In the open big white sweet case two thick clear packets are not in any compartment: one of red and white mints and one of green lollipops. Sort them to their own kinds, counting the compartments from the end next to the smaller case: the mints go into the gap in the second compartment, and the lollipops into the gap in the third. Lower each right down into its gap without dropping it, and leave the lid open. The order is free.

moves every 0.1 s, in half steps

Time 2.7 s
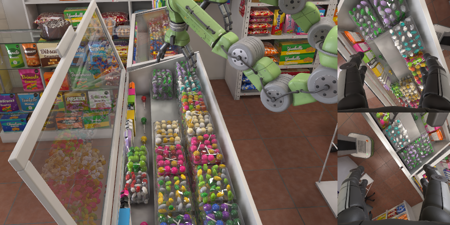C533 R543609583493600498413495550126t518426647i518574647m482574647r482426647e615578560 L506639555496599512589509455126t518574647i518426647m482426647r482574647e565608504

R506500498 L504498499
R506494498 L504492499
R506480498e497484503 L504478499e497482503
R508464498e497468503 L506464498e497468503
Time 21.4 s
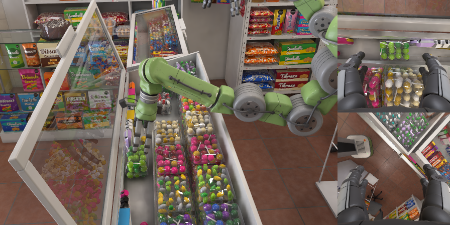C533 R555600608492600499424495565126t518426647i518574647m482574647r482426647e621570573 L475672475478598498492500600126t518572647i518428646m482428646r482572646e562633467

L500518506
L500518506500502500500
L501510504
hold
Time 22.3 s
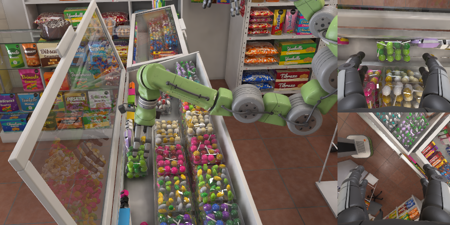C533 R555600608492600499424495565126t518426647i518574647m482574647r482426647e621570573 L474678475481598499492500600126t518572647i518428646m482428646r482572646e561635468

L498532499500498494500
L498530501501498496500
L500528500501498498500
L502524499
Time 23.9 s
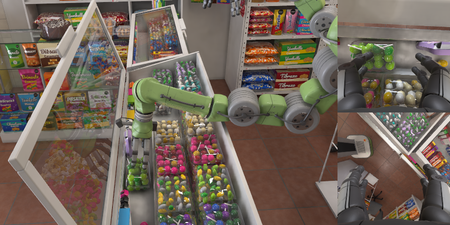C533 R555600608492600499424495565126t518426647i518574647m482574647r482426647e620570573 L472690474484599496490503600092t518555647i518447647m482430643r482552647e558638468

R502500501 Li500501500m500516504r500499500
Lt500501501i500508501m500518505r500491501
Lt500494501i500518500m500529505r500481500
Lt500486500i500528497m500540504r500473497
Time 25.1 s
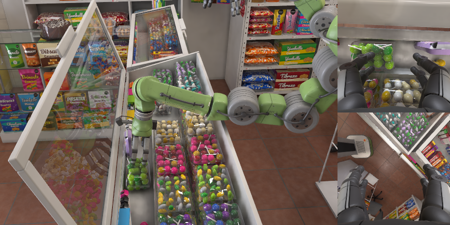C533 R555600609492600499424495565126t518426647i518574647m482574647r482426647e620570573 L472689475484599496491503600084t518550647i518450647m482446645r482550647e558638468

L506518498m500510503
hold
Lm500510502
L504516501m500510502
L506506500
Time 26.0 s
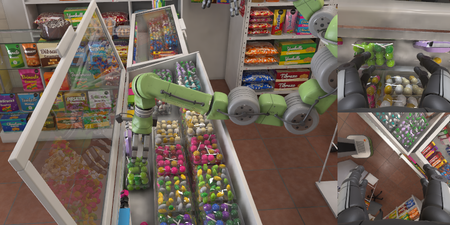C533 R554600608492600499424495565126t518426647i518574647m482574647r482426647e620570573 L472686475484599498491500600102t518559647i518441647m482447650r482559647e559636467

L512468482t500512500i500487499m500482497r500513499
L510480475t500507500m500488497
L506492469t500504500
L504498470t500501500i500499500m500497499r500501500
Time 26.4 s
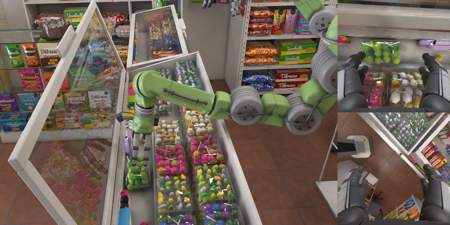C533 R555600608492600499424495565126t518426647i518574647m482574647r482426647e621570573 L474681469484599499491500600126t518572647i518429646m482429647r482571646e560635465

L504498470
L506496469m500499500
L509496471
L509496473
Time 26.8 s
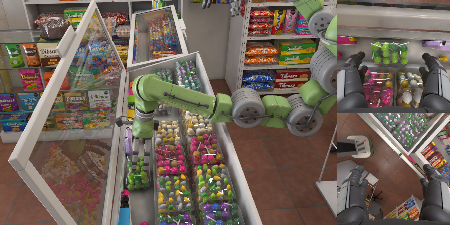C533 R554600608492600499424495565126t518426647i518574647m482574647r482426647e620570573 L474681463484599499491500600126t518572647i518428646m482428646r482572646e560635462

L508496475
L505496486
L503498495
hold
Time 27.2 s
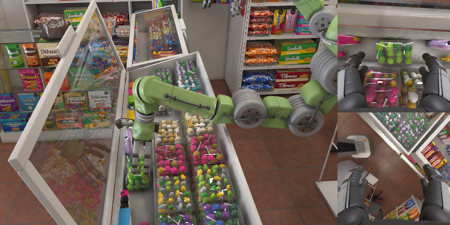C533 R554600608492600499424495565126t518426647i518574647m482574647r482426647e620570573 L475681461484599499491500600126t518572647i518428646m482428647r482572646e561635461

hold
hold
hold
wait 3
L502508501
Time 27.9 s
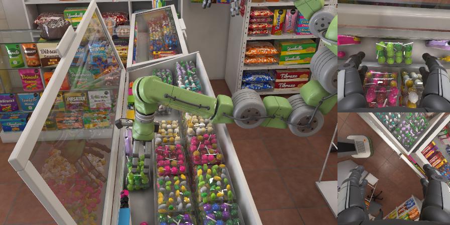C533 R554600608492600499424495565126t518426647i518574647m482574647r482426647e620570573 L475681461484599499491500600126t518572647i518428646m482428647r482572646e561635461

L501520504
L501528504
L501530502
L500528500
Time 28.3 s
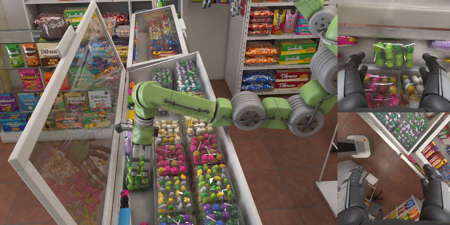C533 R554600608492600499424495565126t518426647i518574647m482574647r482426647e620570573 L474686461484599499491500600126t518572647i518428646m482428647r482572646e560638461

L500526500500500500500
L502520499
L502518499
hold
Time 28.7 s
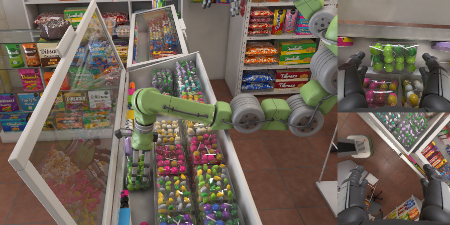C533 R554600608492600499424495565126t518426647i518574647m482574647r482426647e620570573 L473692461485599499491500600126t518572647i518428646m482428647r482572646e560640461

hold
L504498501
Lt500495500i500506500m500506500r500494500
Lt500489500i500512500m500511500r500488500
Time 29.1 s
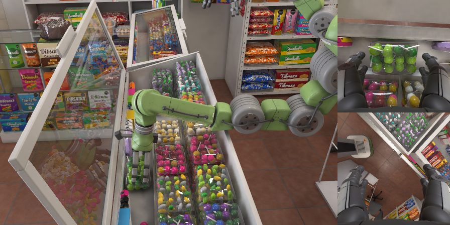C533 R554600608492600499424495565126t518426647i518574647m482574647r482426647e620570573 L473692461485599499491500600124t518570647i518430647m482430647r482570647e560640461

Lt500489500i500512500m500512500r500488500
Lt500495500i500501500m500501500r500499500
Lt500497502i500512503m500511503r500489503
Lt500490503i500524504m500523504r500478504
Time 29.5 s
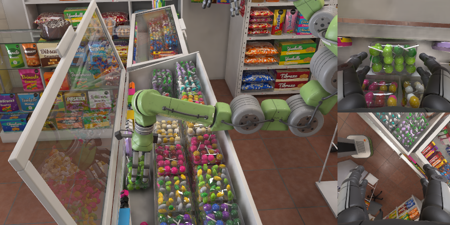C533 R554600608492600499424495565126t518426647i518574647m482574647r482426647e620570573 L473692461485599499491500600114t518565647i518434646m482435646r482565646e560640461

Lt500484503i500531503m500530503r500470503
Lt500483503i500528503m500527503
hold
hold
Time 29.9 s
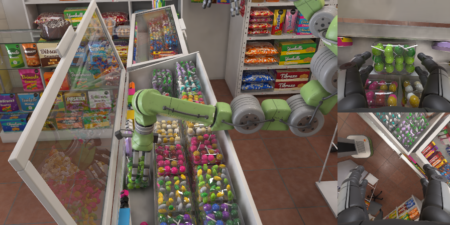C533 R555600608492600499424495565126t518426647i518574647m482574647r482426647e620570573 L473692461484599499491500600103t518561649i518441648m482441648r482561648e560640461

hold
L502500499
hold
L502492499
L502478499
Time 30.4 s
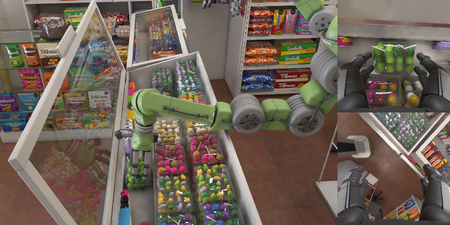C533 R554600608492600499424495565126t518426647i518574647m482574647r482426647e620570573 L473692461485599499491500600100t518559649i518443649m482443649r482559648e560640461

L502458499
L504438501
L506418500
L508402500
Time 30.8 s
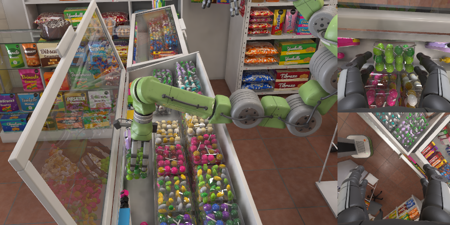C533 R554600608492600499424495565126t518426647i518574647m482574647r482426647e621570573 L473679461484599499491500600100t518559649i518443649m482443649r482559648e560635461

L506390500
L506388500
L509392512
L514402529e490448515
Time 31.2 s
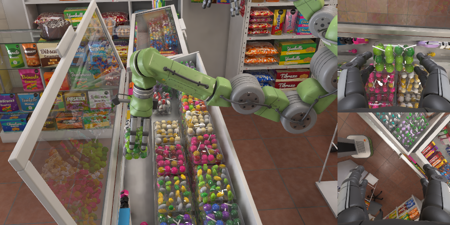C533 R554600608492600499424495565126t518426647i518574647m482574647r482426647e621570573 L474658462484599499491500600100t518559649i518443649m482443649r482559648e558622461

L521428556e497466528
L531460583
L537486600500502500500
L539496606
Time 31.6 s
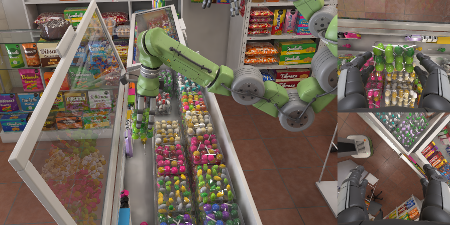C533 R554600608492600499424495565126t518426647i518574647m482574647r482426647e621570573 L480651479484599499491500600100t518559649i518443649m482443649r482559648e560619468

R508500500 L536496604
L536496602
L538496602
L538496602500502500500
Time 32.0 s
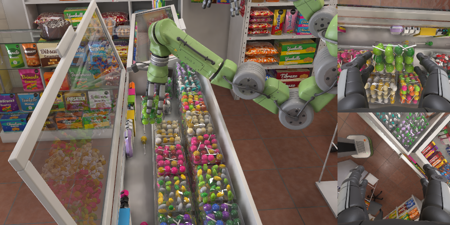C533 R554600609492600499424495565126t518426647i518574647m482574647r482426647e621570573 L486651501484599499491500600100t518559649i518443649m482443649r482559648e564620478

L537498600
L537502600
L531516585
L522536560
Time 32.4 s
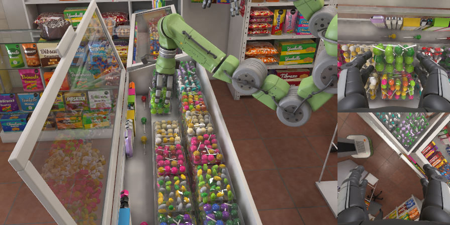C533 R554600609492600499424495565126t518426647i518574647m482574647r482426647e621570573 L492654520484599498492501600100t518559649i518443649m482443649r482559648e566621487

L515550533502502499500
L509560512e505540505
L504554501e504534501
L503546497
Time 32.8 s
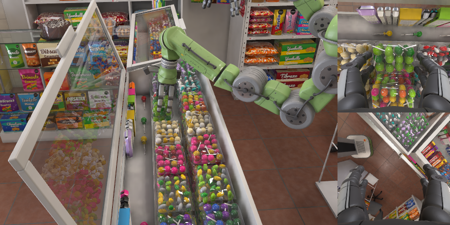C533 R554600609492600499424495565126t518426647i518574647m482574647r482426647e621570573 L493666523485599499493500600100t518559649i518443649m482443649r482559648e567629489

L504526499
L506510498
hold
hold
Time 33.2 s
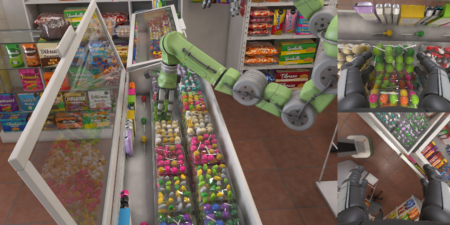C533 R554600609492600499424495565126t518426647i518574647m482574647r482426647e621570573 L493669523485599499493500600100t518559649i518443649m482443649r482559648e568632488

hold
L504508501
L504520501
L504528501
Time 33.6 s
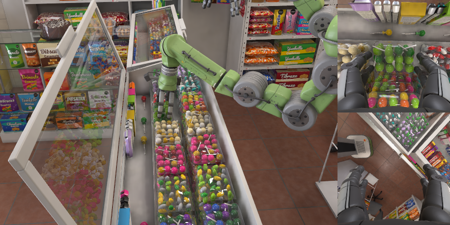C533 R554600608492600499424495565126t518426647i518574647m482574647r482426647e621570573 L493672523485599499493500600100t518559649i518443649m482443649r482559648e568633488

L502526499
L504528499i500520501m500520501r500475501
L504526499
L506520498
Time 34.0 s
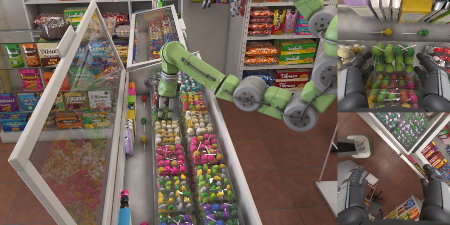C533 R554600609492600499424495565126t518426647i518574647m482574647r482426647e621570573 L493679523485599499493500600100t518559649i518443649m482443649r482559648e569637488

L506518498
L504510499
L504502499
hold
hold
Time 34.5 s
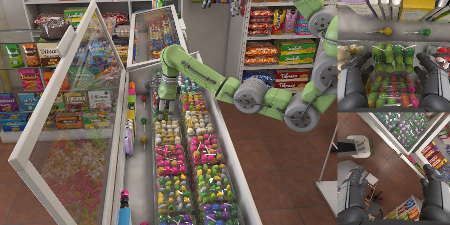C533 R554600609492600499424495565126t518426647i518574647m482574647r482426647e621570573 L493681523485599499493500600100t518559649i518443649m482443649r482559648e569639488

hold
hold
L503496497
L503498497
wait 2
L503500497t500493502i500515501m500515501r500481502
Lt500497501i500505501m500505501r500494501
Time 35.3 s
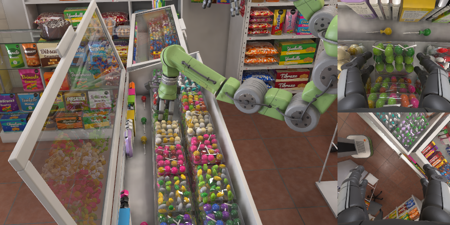C533 R555600609492600499424495565126t518426647i518574647m482574647r482426647e621570573 L493681523484599499493500600101t518560649i518443649m482443649r482559648e569639488

L501498498t500501500i500499500m500499500r500501500
L497496497
L491494496
L484488496
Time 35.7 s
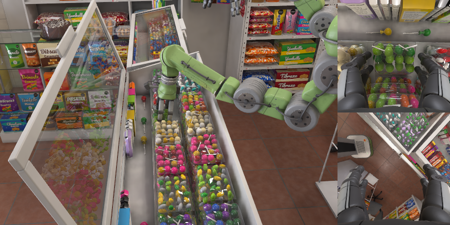C533 R555600609492600499424495565126t518426647i518574647m482574647r482426647e621570573 L493681523485599499493500600105t518562649i518441649m482441649r482561649e568639488

L482482496
L478476496t500497501
L478472496t500498498i500495498m500494498r500504498
L478472496t500495499i500501500m500500499r500498500
